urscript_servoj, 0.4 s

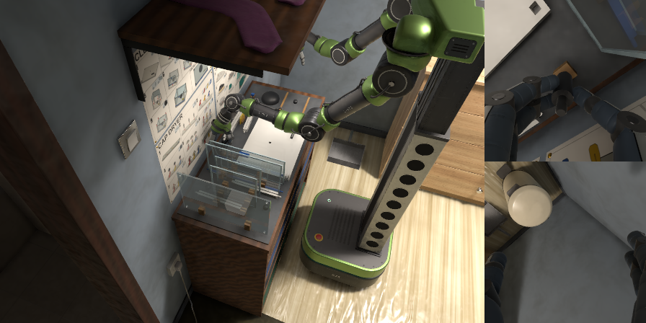R joints 27 29 66 -19 -112 7, 560 -566 918, 16 -51 -84, 82 -40 41, 126, tips 0 -75 146, 12 74 147, -12 74 147. L joints -7 28 64 -33 -68 -122, 681 197 886, 0 0 -100, 71 70 0, 13, tips 0 15 145, 12 -15 146, -12 -15 146. Torso joints 709. Base. Camera 185 1222 2105, 23 -60 -76, -93 -36 0
servoj([0.4774, 0.5116, 1.1542, -0.3328, -1.9575, 0.1148]) # right
rq_move(0) # right
set_thumb([0.000, -0.075, 0.146]) # right
set_index([0.012, 0.074, 0.147]) # right
set_middle([-0.012, 0.074, 0.147]) # right
servoj([-0.1305, 0.4900, 1.1135, -0.5759, -1.1932, -2.1265]) # left
rq_move(229) # left
set_thumb([0.000, 0.015, 0.145]) # left
set_index([0.012, -0.015, 0.146]) # left
set_middle([-0.012, -0.015, 0.146]) # left
set_torso([0.709])
set_base([0.000, 0.000, 0.0000])

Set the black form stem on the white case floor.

servoj([-0.2671, 0.3144, 1.4645, -0.5960, -1.4262, -2.1043]) # left
rq_move(255) # left
set_thumb([0.000, 0.007, 0.142]) # left
set_index([0.012, -0.008, 0.144]) # left
set_middle([-0.012, -0.008, 0.144]) # left
set_base([0.000, 0.000, -0.0002])
